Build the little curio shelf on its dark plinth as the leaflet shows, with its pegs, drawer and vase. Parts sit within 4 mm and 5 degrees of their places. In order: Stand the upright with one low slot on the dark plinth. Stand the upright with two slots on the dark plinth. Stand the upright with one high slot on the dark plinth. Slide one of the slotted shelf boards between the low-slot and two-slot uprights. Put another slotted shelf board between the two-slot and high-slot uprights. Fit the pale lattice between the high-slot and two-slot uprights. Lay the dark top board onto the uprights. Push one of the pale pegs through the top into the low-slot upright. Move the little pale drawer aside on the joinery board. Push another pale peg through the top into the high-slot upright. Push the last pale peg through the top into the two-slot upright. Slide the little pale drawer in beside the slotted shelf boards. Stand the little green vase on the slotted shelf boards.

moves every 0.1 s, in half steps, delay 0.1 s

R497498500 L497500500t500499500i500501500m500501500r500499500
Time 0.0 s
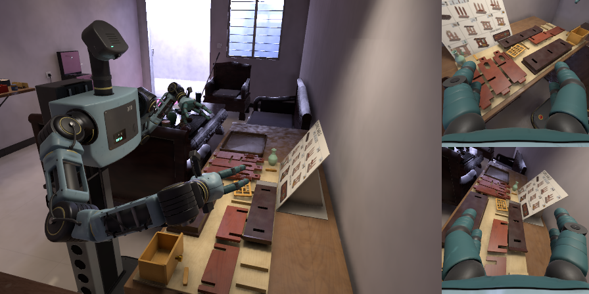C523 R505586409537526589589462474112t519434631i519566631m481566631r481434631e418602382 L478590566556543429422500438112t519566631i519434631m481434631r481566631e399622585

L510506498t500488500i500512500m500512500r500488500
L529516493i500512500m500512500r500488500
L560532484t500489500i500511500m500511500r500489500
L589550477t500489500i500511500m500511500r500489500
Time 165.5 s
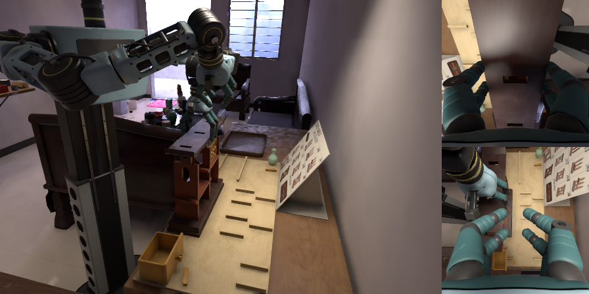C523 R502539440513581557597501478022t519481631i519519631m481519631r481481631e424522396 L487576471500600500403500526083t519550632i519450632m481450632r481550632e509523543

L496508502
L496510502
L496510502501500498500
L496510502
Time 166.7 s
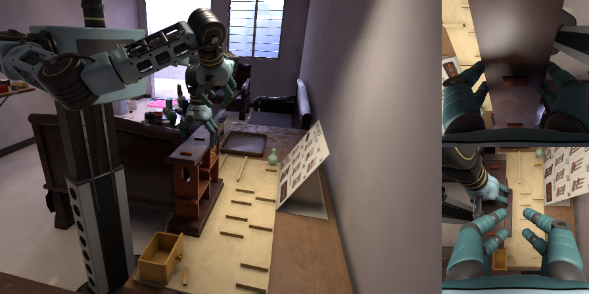C523 R502539440513581557597501478022t519481631i519519631m481519631r481481631e424522396 L487583471501600500403501525083t519550632i519450632m481450632r481550632e509525544

L497510500
L497510500
L496510499
L496510499
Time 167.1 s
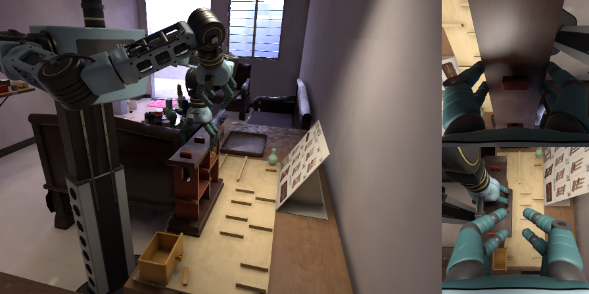C523 R502539440513581557597501478022t519481631i519519631m481519631r481481631e424522396 L487586471501600500403501525083t519550632i519450632m481450632r481550632e509526544

L496506499
L497502500
Li500544494
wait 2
L497502500t500484500i500525499m500525499r500476499
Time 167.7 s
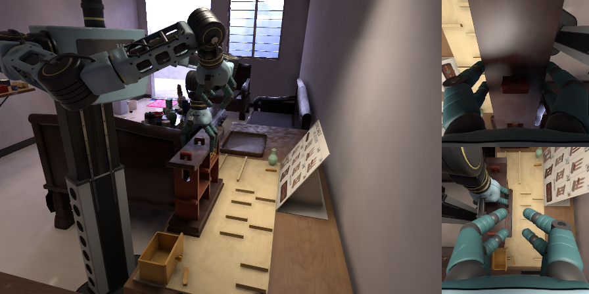C523 R502539440513581557597501478022t519481631i519519631m481519631r481481631e424522396 L487587471501600500403501525084t519550631i519450632m481450632r481550632e509527544

Lt500499500i500502500m500502500r500498500
Lt500502500i500498500m500498500r500502500
Lt500504500i500496500m500496500r500503500
Lt500508500i500493500m500493500r500507500
Lt500508500i500492500m500492500r500508500
Lt500505500i500495500m500495500r500505500
Li500498499r500502499
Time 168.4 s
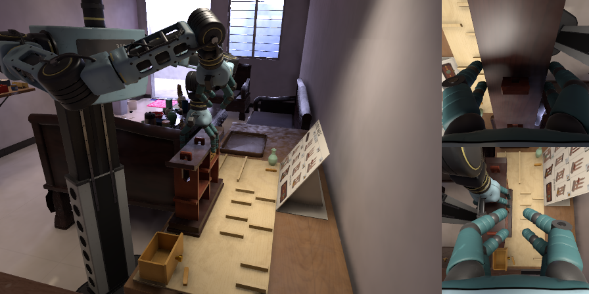C523 R502539440513581557597501478022t519481631i519519631m481519631r481481631e424522396 L487588471501600500403501525100t519559631i519442632m481443632r481557632e509527544

Lm500499499
Lr500501499
Li500499500
Li500499500
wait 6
L497488500t500490500i500510500m500512500r500489500
L497472500t500489500i500512500m500513500r500488500
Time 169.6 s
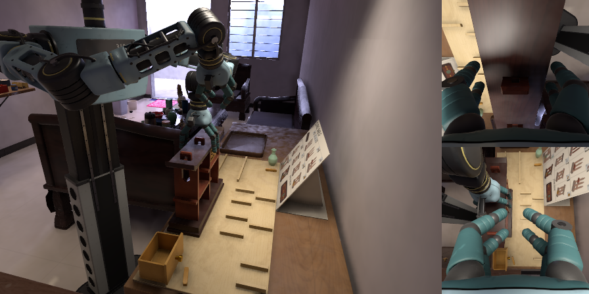C523 R502539440513581557597501478022t519481631i519519631m481519631r481481631e424522396 L487587471501600500403501525104t519560631i519440631m481440631r481560631e509527544

L500450503497496500500t500489500i500511500m500512500r500488500
L508434509497490500500t500493500i500511500m500512500r500488500
L527424527492474501500t500494501i500509501m500511501r500490501
L546422548485458503500t500493500i500511500m500512500r500489500
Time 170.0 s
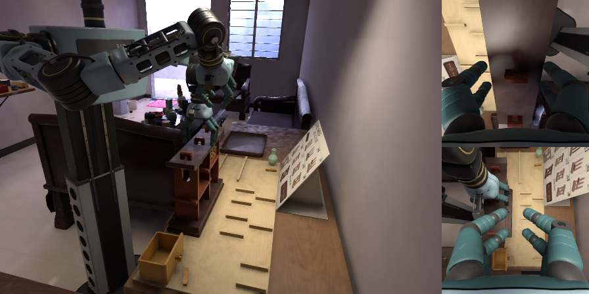C523 R502539440513581557597501478022t519481631i519519631m481519631r481481631e424522396 L487581472501600499403501523080t519548631i519452631m481453631r481547631e509524545

L563422565481444505500t500497500i500503500m500504500r500496500
L572426573478436505500t500490499i500510499m500511499r500489499
L577440576479432503500t500489500i500511500m500512500r500488500
L580460579482432500500t500489500i500511500m500512500r500488500
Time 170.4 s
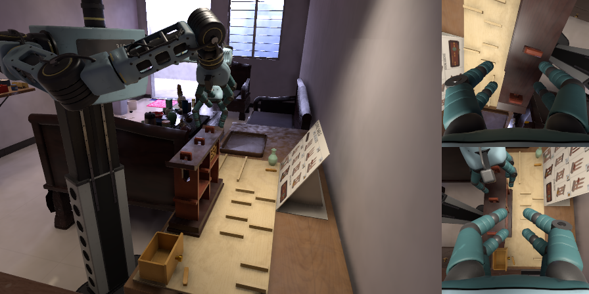C523 R502539440513581557597501478022t519481631i519519631m481519631r481481631e424522396 L497567481500599489400500494064t519541632i519461632m481463631r481538631e502517563

L582480580481432498500t500488500i500512500m500511500r500488500
L584498580483432496500t500488500i500507500m500505500r500495500
L586516584484432492500t500494500i500506500m500505500r500494500
L588528585485434490500t500497499i500505499m500504499r500495499
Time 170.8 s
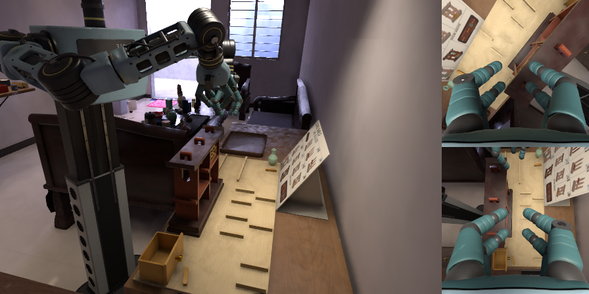C523 R502539440513581557597501478022t519481631i519519631m481519631r481481631e424522395 L512563494507597478411496455036t519526632i519474632m481476631r481524631e488511580

L588542588487438487500t500487495i500523492m500522492r500478492e440486541
L589554587489440485500t500498500i500502500m500501500r500499500
L586566584490446484500i500498501
L583576581491450482500
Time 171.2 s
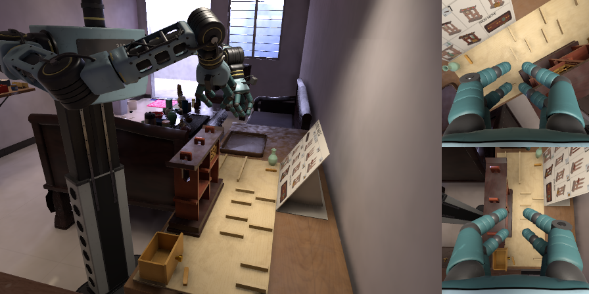C523 R502539440513581557597501478022t519481631i519519631m481519631r481481631e424522395 L528569509522594475434496425013t519516629i519487628m481489628r481512628e477508588

L580584576494458482500
L577592574494462482500
L572598570496466483500
L569602567497470482500m500499500
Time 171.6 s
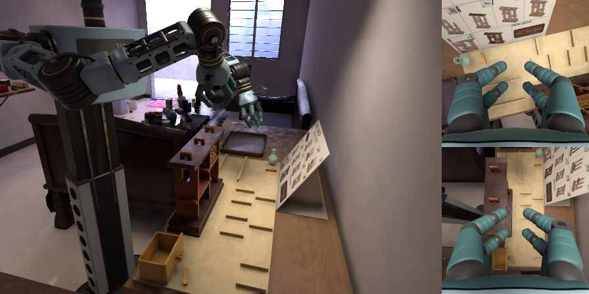C523 R502539440513581557597501478022t519481631i519519631m481519631r481481631e424522395 L543583523537591479457497410025t519521631i519480631m481480631r481520631e475507589

L561610561498476483500
L556616554499482486500
L552622550500484487500
L549626548500486490500
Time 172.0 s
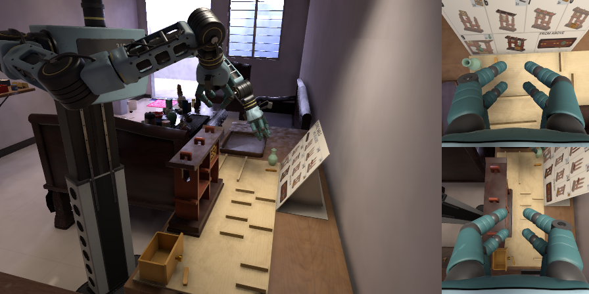C523 R502539440513581557597501477022t519481631i519519631m481519631r481481631e424522395 L556601534548586484471498404025t519521631i519479631m481479631r481521631e481511586

L547628547502488488500
L547624544500490490500
L539604535502492491500
L527578524501494493500
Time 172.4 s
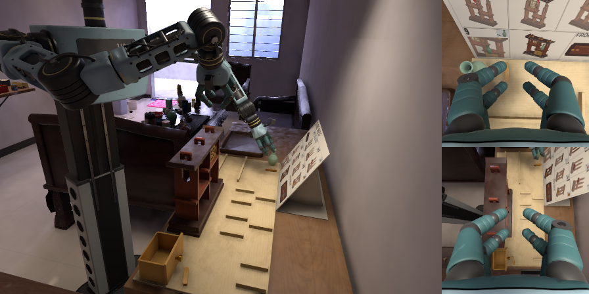C523 R502539440513581557597501477022t519481631i519519631m481519631r481481631e424522395 L565623543554583488479499402025t519521631i519479631m481479631r481521631e491520577

L513546513501496496500
hold
hold
hold
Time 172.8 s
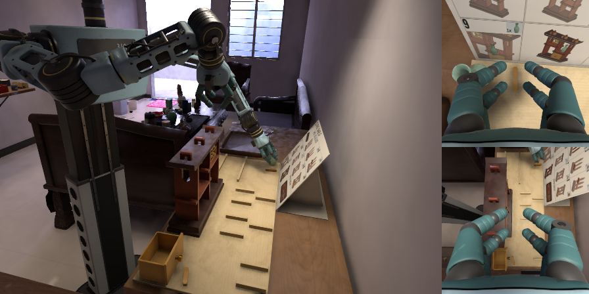C523 R502539440513581557597501478022t519481631i519519631m481519631r481481631e424522395 L570633547557582489482500402025t519521631i519479631m481479631r481521631e495527572

hold
L497500497
L496508499
L496524499
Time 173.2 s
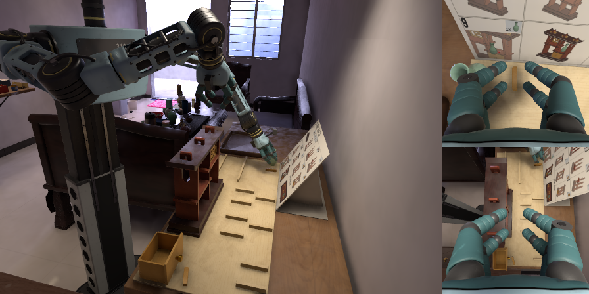C523 R502539440513581557597501478022t519481631i519519631m481519631r481481631e424522395 L569633547557582490482500402025t519521631i519479631m481479631r481521631e495527571

L494538501500498500500
L494548501
L494546501
L494538501
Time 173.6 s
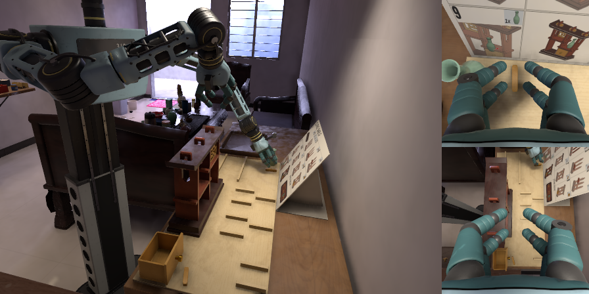C523 R502539440513581557597501478022t519481631i519519631m481519631r481481631e424522395 L569639547557582490483500401025t519521631i519479631m481479631r481521631e495532569

L493526502
hold
hold
hold
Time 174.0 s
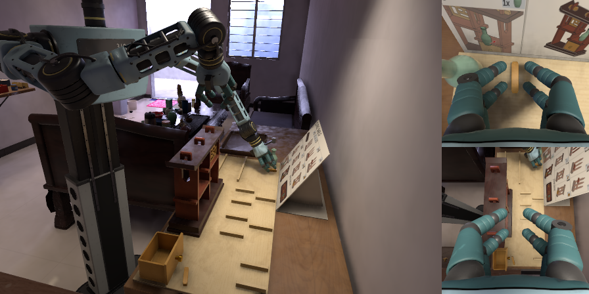C523 R502539440513581557597501478022t519481631i519519631m481519631r481481631e424522395 L569645547556582490483500401025t519521631i519479631m481479631r481521631e494537567

hold
Lt500494500i500505500m500505500r500495500
hold
Lt500494500i500505500r500495500
Lt500494500i500505500m500505500r500495500
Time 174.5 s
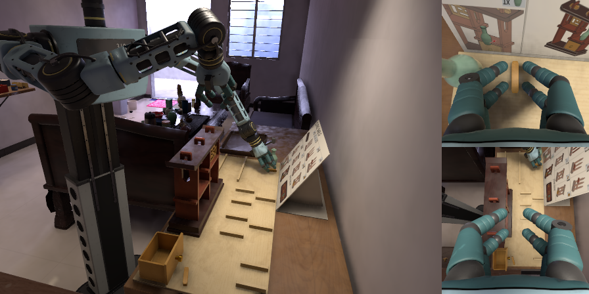C523 R502539440513581557597501478022t519481631i519519631m481519631r481481631e424522395 L569645547557582490483500401018t519517631i519482631m481482631r481518631e494537567

Lt500494500i500505500m500504500r500495500
Lt500494500i500505500m500505500r500495500
Lt500494500i500505500m500505500r500495500
Lt500494500i500505500m500499500r500499500
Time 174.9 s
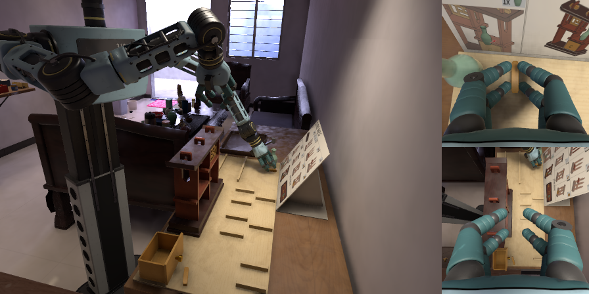C523 R502539440513581557597501478022t519481631i519519631m481519631r481481631e424522395 L569645547557582490483500401006t519510631i519488631m481486631r481513631e494537567

Li500505500m500499500
Li500505500
Lt500497498i500505498m500507498r500493498
Li500505497r500493497
Lt500496498i500505497m500508498r500492498
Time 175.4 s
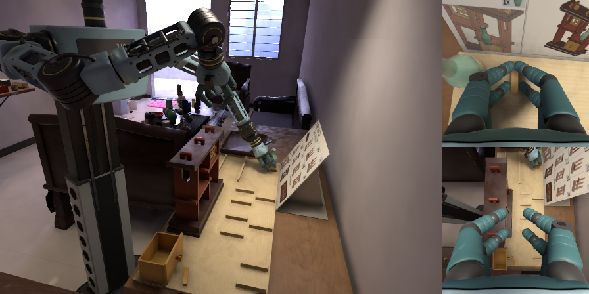C523 R502539440513581557597501478022t519481631i519519631m481519631r481481631e424522395 L569645547557582490483500401000t519505631i519492632m481487631r481511631e494537567

hold
Lr500493498
hold
L497496500
L497490500
L497480500
L497466497i500504498e496480517
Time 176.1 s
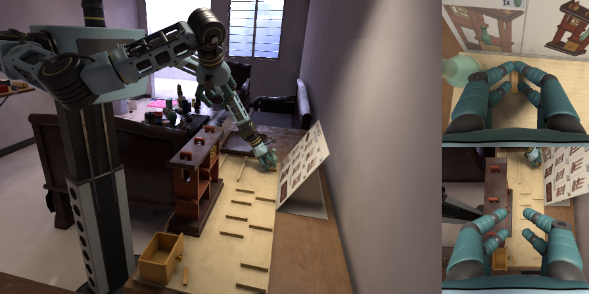C523 R502539440513581557597501478022t519481631i519519631m481519631r481481631e424522395 L569644547557582490483500401000t519505631i519492631m481487632r481511632e494537567

L496454489498502499500e494474523
L498444462497508497500e496472520
L501436433495514496500t500498498
L504430404493520496500
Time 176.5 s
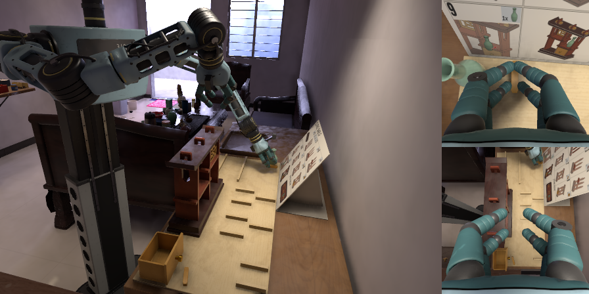C523 R502539440513581557597501478022t519481631i519519631m481519631r481481631e424522395 L569638545557582489482500402000t519504631i519492631m481487632r481511632e494533571

L503428389493524496500t500498499
L497424381493528496500
L490420383494530495500
L477416390498532496500
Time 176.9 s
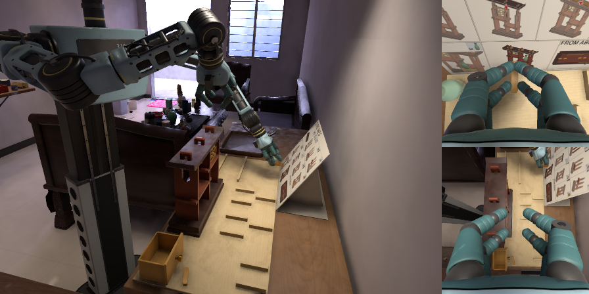C523 R502539440513581557597501478022t519481631i519519631m481519631r481481631e424522395 L570626527556580479469496405000t519505631i519492631m481487632r481511632e495528572

L466418397503534497500
L450424410507536501500
L437430422515538504500
L423438439523540506500
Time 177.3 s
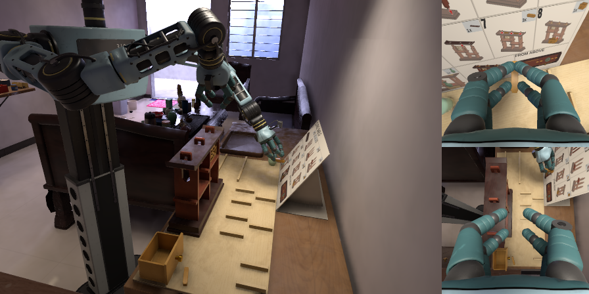C523 R502539440513581557597501478022t519481631i519519631m481519631r481481631e424522395 L566612509553579469451498413000t519505631i519492631m481487632r481511632e495523573

L413442454529540509500
L408438463532542508500
L411430466531544507500i500503498
L418418461526546503500
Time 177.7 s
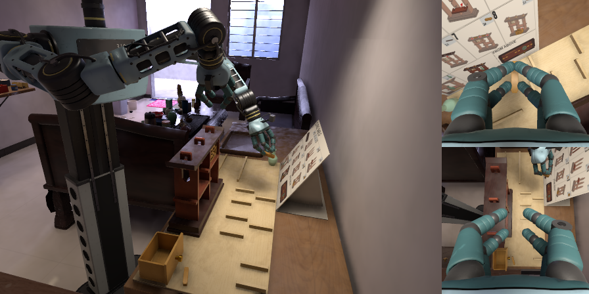C523 R502539440512581557597501478022t519481631i519519631m481519631r481481631e424522395 L552601500542586470432508427000t519505631i519492631m481487632r481511632e493519575

L424408453520546498500
L426404445514548496500
L424406438507550495500
L418414430503552497500t500498499
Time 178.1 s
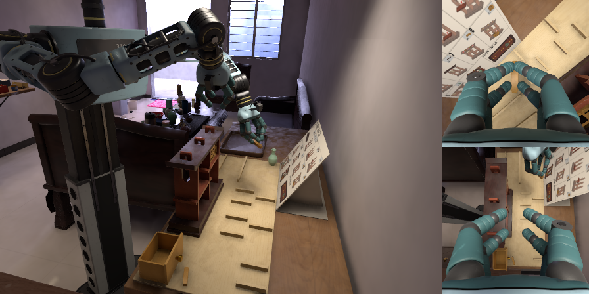C523 R502539440512581557597501478022t519481631i519519631m481519631r481481631e424522395 L539587492535589471415517450000t519505631i519492630m481487632r481511632e492516576

L410426423498552496500
L403442420496550499500
L396458419492550504500
L388476418490548510500
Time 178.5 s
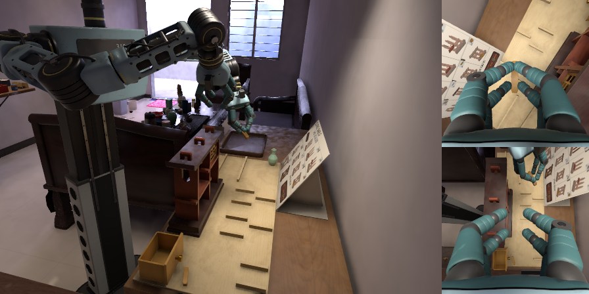C523 R502539440513581557597501478022t519481631i519519631m481519631r481481631e424522396 L524574479527589463405519477000t519505631i519492630m481487632r481511632e494516575

L383490419487546513500e530516460
L380500419487542515500
L377508422486540517500
L378516425485536521500
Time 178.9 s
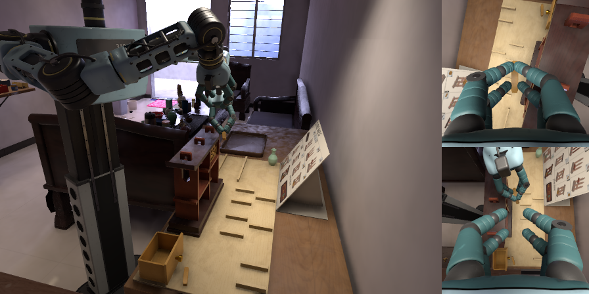C523 R502539440513581557597501478022t519481631i519519631m481519631r481481631e424522396 L505571465510587452401513503000t519505631i519492630m481487632r481511632e499519568

L384522430487532523500
L408528445489524520500
L438534459493516512500
L466534475
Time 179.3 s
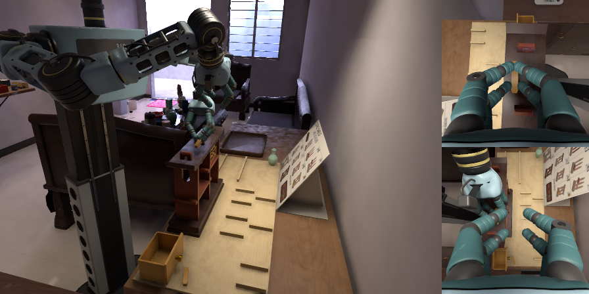C523 R502539440513581557597501478022t519481631i519519631m481519631r481481631e424522396 L485574453490583446403503522000t519505631i519492630m481487632r481511632e504525559

L483528486497502503500
hold
L496508499
hold
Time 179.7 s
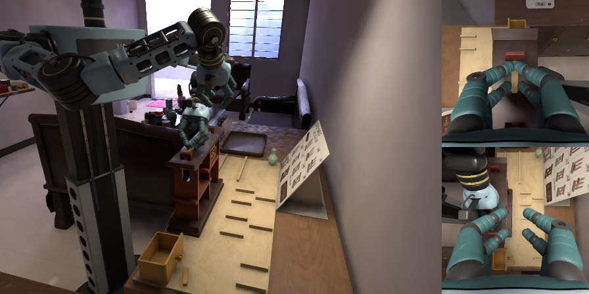C523 R502539440513581557597501478022t519481631i519519631m481519631r481481631e424522396 L481579450486582445403500526000t519505631i519492630m481487632r481511632e504528555

hold
hold
Lt500504499i500497499
Li500497500m500505499r500496499
hold
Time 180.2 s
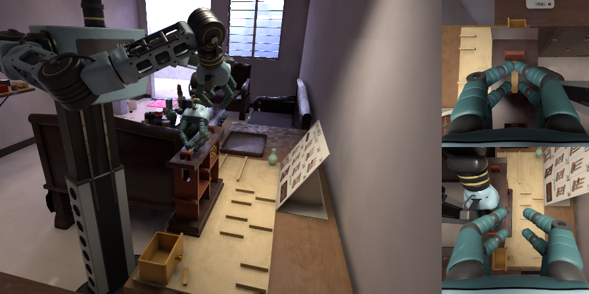C523 R502539440513581557597501478022t519481631i519519631m481519631r481481631e424522396 L481579450486582445403500525000t519505630i519491630m481487632r481511632e504529555

Lt500504500i500496500r500496498
Lt500504500r500495498
Lt500505501i500497501m500504498
Lt500505501i500496501r500496499
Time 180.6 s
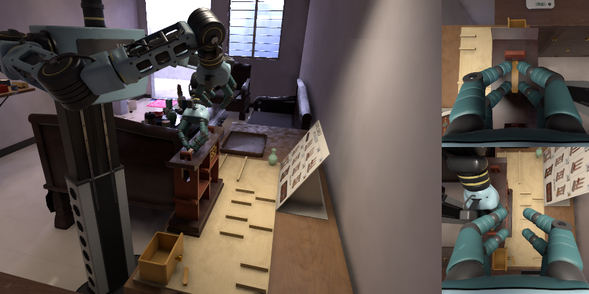C523 R502539440513581557597501478022t519481631i519519631m481519631r481481631e424522396 L481579450486582444403500525007t519510630i519487630m481487632r481512632e504529555

Lt500505501
hold
hold
hold
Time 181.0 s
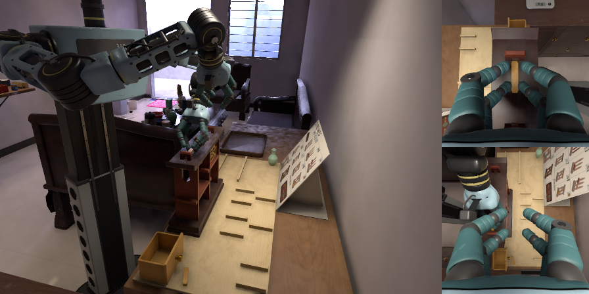C523 R502539440513581557597501478022t519481631i519519631m481519631r481481631e424522396 L481579450486582444403500525016t519516631i519484631m481487632r481512632e504529555

hold
L497500497
L495500496
L494502492502502501500
L493502489
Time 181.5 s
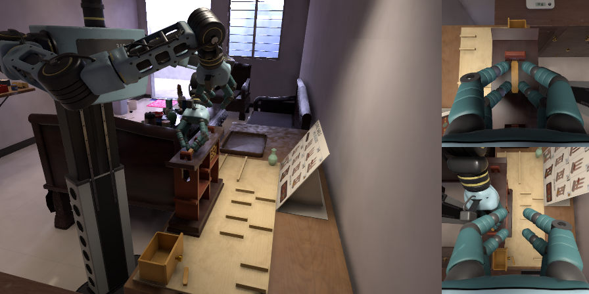C523 R502539440513581557597501478022t519481631i519519631m481519631r481481631e424522396 L481580450486582445403500525017t519517631i519483631m481487632r481512632e504529555

L493500486
L493500486
L493498486
L493498486
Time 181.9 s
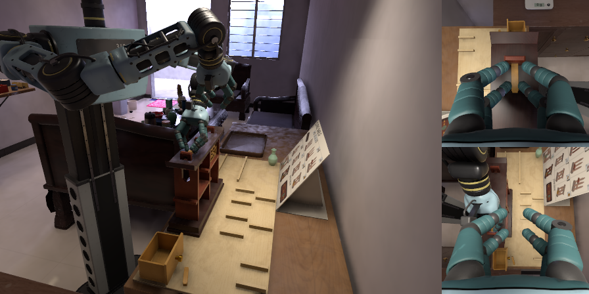C523 R502539440513581557597501478022t519481631i519519631m481519631r481481631e424522396 L481580448485582445404499526017t519517631i519483631m481487632r481512632e505530553

L493498486
L491500485
L493500486
L493500486
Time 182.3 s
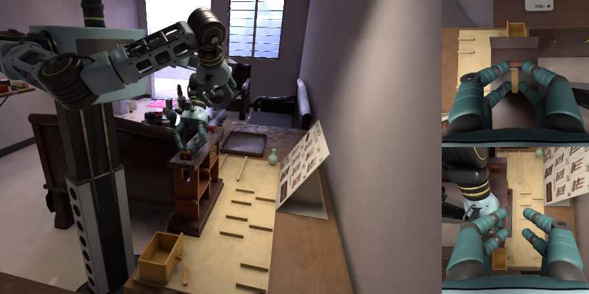C523 R502539440513581557597501478022t519481631i519519631m481519631r481481631e424522396 L480580445485582445403499526017t519517631i519483631m481487632r481512632e506531550

L493498486
L494498485
L494498485
L491498485
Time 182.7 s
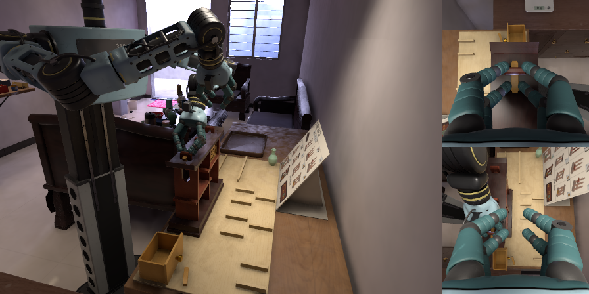C523 R502539440513581557597501478022t519481631i519519631m481519631r481481631e424522396 L479580443485582445403499526017t519517631i519483631m481487632r481512632e506532547

L492498488
L494500492
hold
hold
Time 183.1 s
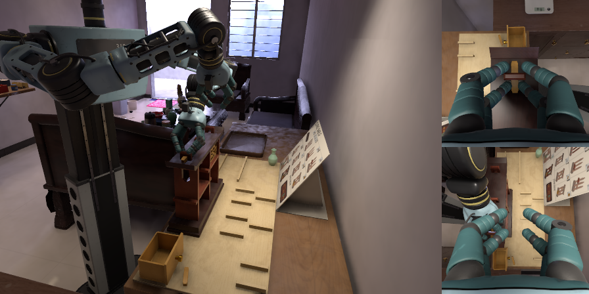C523 R502539440513581557597501478022t519481631i519519631m481519631r481481631e424522396 L479580441485582445404499526017t519517631i519483631m481487632r481512632e507532545

hold
L497498500t500504501i500497501m500498500r500502500
hold
Lt500504500i500497500
Lt500503500m500498500r500502500
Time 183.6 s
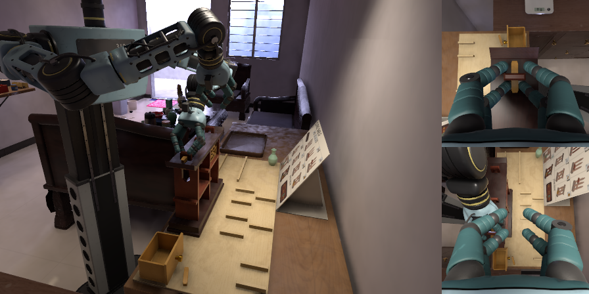C523 R502539440513581557597501478022t519481631i519519631m481519631r481481631e424522396 L479580441485582445403499526023t519520632i519481632m481485632r481513632e507532545

Lt500504500i500498500
Lt500504500i500497500
Lt500504500m500498499r500502499
Lt500504500i500497500m500498500r500502500
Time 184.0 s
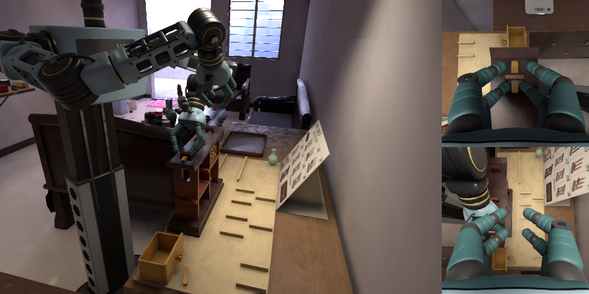C523 R502539440513581557597501478022t519481631i519519631m481519631r481481631e424522396 L479580441485582445403499526029t519524631i519479631m481484632r481515632e507532545

Lt500504500i500497500
Lt500504500i500497500m500498500r500502500
Lt500504500i500497500
Lt500504500i500497500
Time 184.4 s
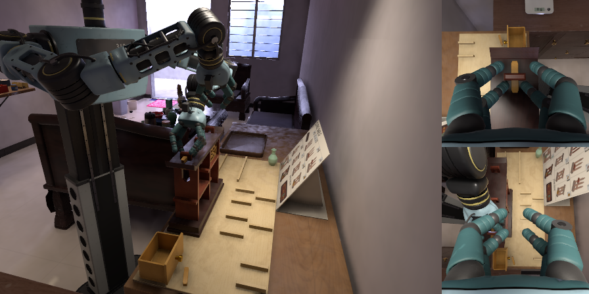C523 R502539440513581557597501478022t519481631i519519631m481519631r481481631e424522396 L479580441485582445403499526037t519529631i519476631m481482632r481517632e507532545

Lt500504500i500497500r500502500
Lt500504500i500497500m500499500
R492504491497500500500t500496500i500504500m500504500r500496500 L496494502t500504500i500497500
R486512473496500502500 L498484506i500497500r500502500
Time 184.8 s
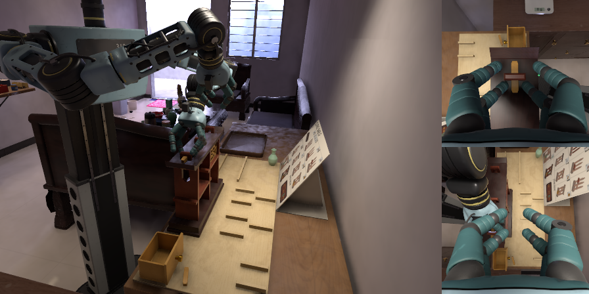C523 R502539440513581557597501478022t519481631i519519631m481519631r481481631e424522396 L479580441485582445403499526045t519534631i519472631m481481631r481519632e507532545

R474526447490500502500 L501472514i500497500
R462542417486500504500 L508458525i500497500
R452552395482500506500 L524458543i500497500
R448558384481500508500 L543468564i500497500
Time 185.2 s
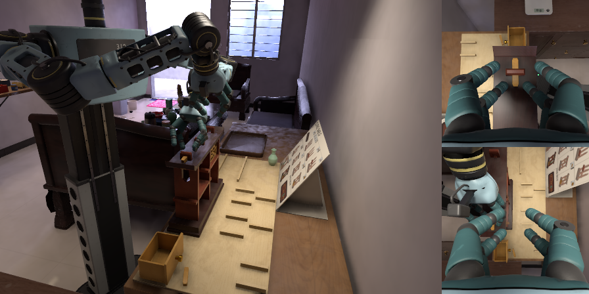C523 R498544430511584552597501477029t519477631i519523631m481523631r481477631e421523392 L480575444485582445403500526050t519536631i519469631m481480631r481520632e507530547

R448566387480498509500 L553482574i500497500
R450574397478498508500 L549492569i500497500
R453588409477498509500 L536498550500500500500i500497500
R456602422477498509500e462520477 L520500527
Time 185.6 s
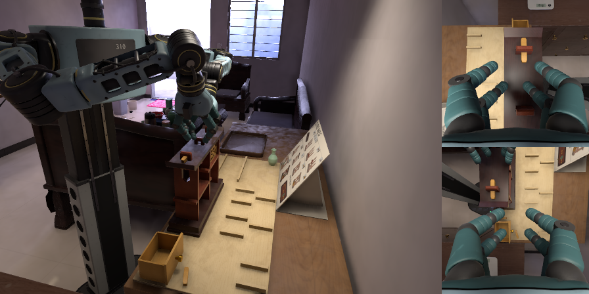C523 R490556411507590542597502478030t519477631i519523631m481523631r481477631e413527385 L488572455485582445403500526054t519536631i519466631m481480631r481520632e503524561

R455614429475498511500
R457618433474498510500
R459620440474500510500
R461620450474500510500
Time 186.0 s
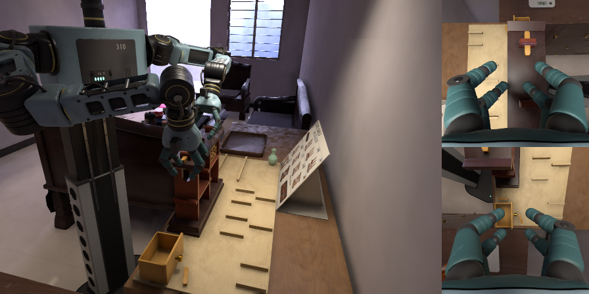C523 R483576398501596529597505478030t519477631i519523631m481523631r481477631e406531381 L490572457485582445403499526055t519536631i519465631m481480631r481520632e501522564

R466626469475498508500
R472630490475498508500
R479634506476498507500
R483636514476500507500
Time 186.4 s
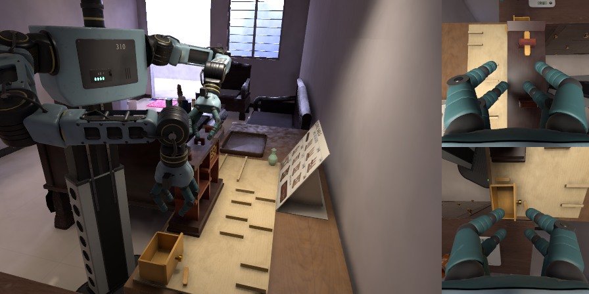C523 R477598393496599515597507478030t519477631i519523631m481523631r481477631e403538382 L490572457485582445403500526055t519536631i519465631m481480631r481520632e501522564

R484624516479500506500e516536531
R487600513483500504500
R490564510
R493532505494500501500
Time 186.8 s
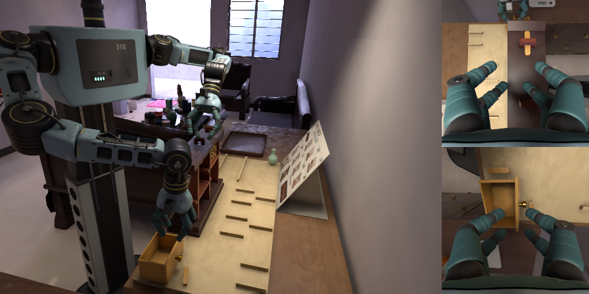C523 R475618395492600503597509477030t519477631i519523631m481523631r481477631e405545387 L490572458485582445403500526055t519536631i519465631m481480631r481520632e501523564

hold
hold
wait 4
R498500499
hold
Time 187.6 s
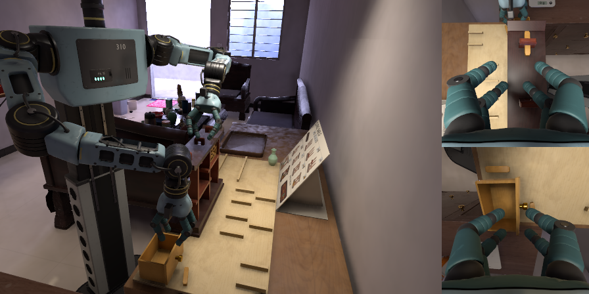C523 R475621395492600502597508477030t519477631i519523631m481523631r481477631e405546388 L490572458485582445403500526055t519536631i519465631m481480631r481520632e501523564

hold
R499498502
hold
R497498500
R497500500
R497512500
R499524502
R499538502500498500500
